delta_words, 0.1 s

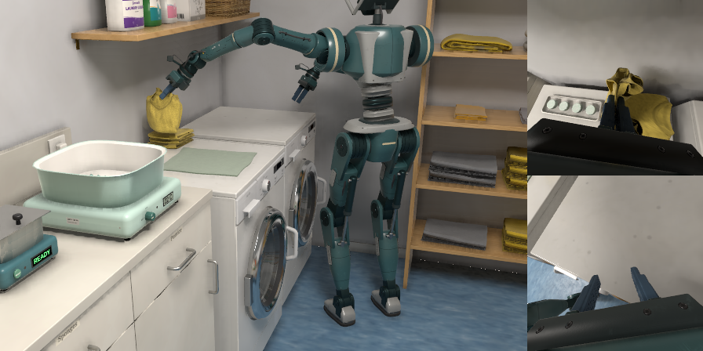R 163 585 2863, -54 82 -17, -30 1 95, 55. L -412 478 2403, -70 72 3, 31 26 91, 4. Base. Camera 703, 0 32 95, 100 0 0

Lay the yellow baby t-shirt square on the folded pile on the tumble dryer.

R right 0 L left 11 down 12 near 9 tipaway 0 close 4 B500500500
